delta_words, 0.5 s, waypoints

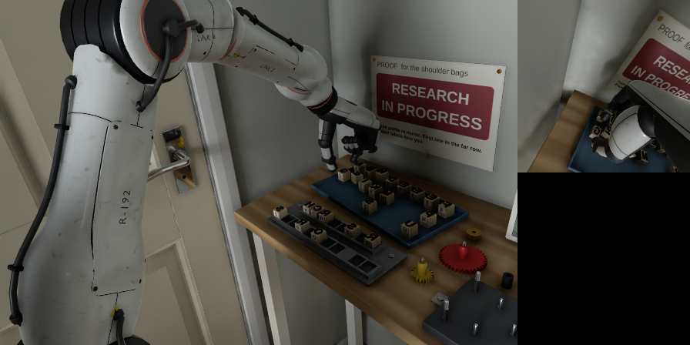R 141 436 867, -7 99 12, 89 1 46, 24, tips 21 35 176, 22 98 178, 9 62 105, -14 57 94, -31 55 85. Camera 494, -7 45 89, 99 15 0

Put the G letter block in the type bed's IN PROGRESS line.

R right 1 down 15 away 1 tipaway 0 close 6t500504500i499496500m500501501r500500499l500500500
